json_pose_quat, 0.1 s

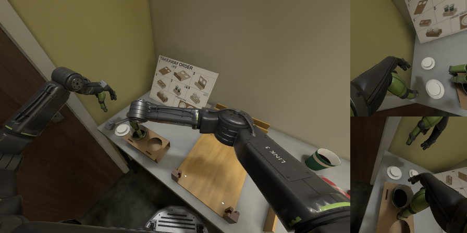R 466 226 914, 0 0 -100, 80 60 0, 96, tips 15 -11 123, 24 104 125, 6 104 125, -10 40 66, -21 39 59. L 553 371 989, 0 0 -100, -100 3 0, 73, tips 15 -3 125, 23 -91 126, 6 -91 126, -10 -40 66, -21 -39 60. Base. Camera 103 10 1412, 67 5 -74, 8 -100 0
{"right": {"position": [0.466, 0.226, 0.914], "rotation": [0.001, -0.447, -0.895, 0.000], "gripper": 0.096, "thumb": [0.015, -0.011, 0.123], "index": [0.024, 0.104, 0.125], "middle": [0.006, 0.104, 0.125], "ring": [-0.010, 0.040, 0.066], "little": [-0.021, 0.039, 0.059]}, "left": {"position": [0.553, 0.371, 0.989], "rotation": [0.003, 0.698, -0.716, 0.000], "gripper": 0.073, "thumb": [0.015, -0.003, 0.125], "index": [0.023, -0.091, 0.126], "middle": [0.006, -0.091, 0.126], "ring": [-0.010, -0.040, 0.066], "little": [-0.021, -0.039, 0.060]}, "base": [0.000, 0.000, 0.000]}

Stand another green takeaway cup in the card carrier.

{"right": {"position": [0.465, 0.213, 0.952], "rotation": [0.001, -0.455, -0.891, 0.000], "thumb": [0.015, -0.011, 0.124], "index": [0.024, 0.105, 0.125], "middle": [0.006, 0.105, 0.125], "ring": [-0.010, 0.040, 0.065]}, "left": {"rotation": [0.002, 0.698, -0.716, -0.001], "index": [0.023, -0.091, 0.125], "ring": [-0.010, -0.040, 0.065]}}
